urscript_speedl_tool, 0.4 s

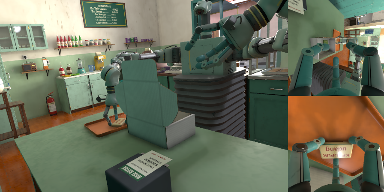R -173 329 951, 0 100 0, 75 0 66, 75, tips 0 -42 147, 40 23 147, -43 24 147. L 153 34 577, -78 50 38, -56 -82 -7, 48, tips 0 39 147, 25 -14 147, -25 -14 147. Base. Camera 350, -2 22 97, 99 11 0

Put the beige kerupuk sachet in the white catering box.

speedl(in_tool([0.001, 0.000, -0.002, 0.00, 0.00, 0.00]), a=5) # right
rq_move(155) # right
set_thumb([0.000, -0.006, -0.003]) # right
set_index([-0.026, -0.014, -0.003]) # right
set_middle([0.028, -0.014, -0.003]) # right
speedl(in_tool([0.000, 0.000, 0.002, 0.00, 0.00, -0.02]), a=5) # left
rq_move(201) # left
set_thumb([0.000, -0.017, -0.003]) # left
set_index([-0.011, 0.005, -0.004]) # left
set_middle([0.011, 0.005, -0.004]) # left
set_base([0.000, 0.000, 0.000])
